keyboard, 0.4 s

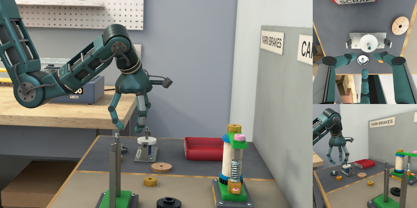R -56 282 1088, 1 100 0, -56 0 -83, 50, tips 0 -33 152, 29 17 152, -28 16 152. Camera 365, 1 20 98, 100 -3 0

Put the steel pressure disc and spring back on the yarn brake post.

> a28 f32 w8 q1 z2
